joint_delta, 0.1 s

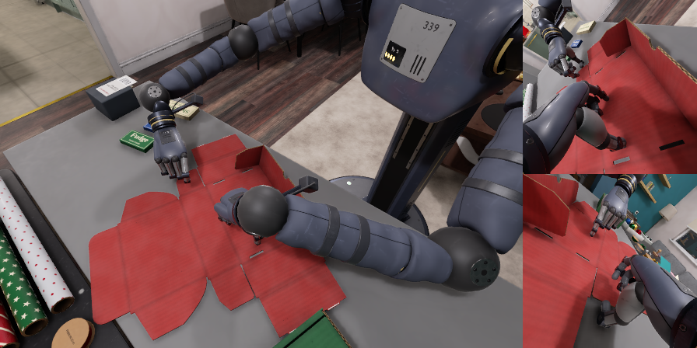R joints 60 35 -63 60 118 -65 -79, 627 -159 6, 5 30 -95, 11 95 30, 28, tips 17 16 107, 16 75 108, 6 44 74, -10 40 66, -21 39 59. L joints 46 20 -41 85 70 -83 -46, 552 47 16, 2 0 -100, -5 100 0, 54, tips 15 0 124, 15 -93 125, 6 -43 75, -10 -40 66, -21 -39 60. Torso joints 591. Base. Camera 644 338 526, -28 -59 -75, -88 47 -5

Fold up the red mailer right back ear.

R490492532482537480475485t500504499i500499500m500500500r500500500l500500500 L485499497479499513480485t504491501i500504501m500499500r500500500l500500500 T499
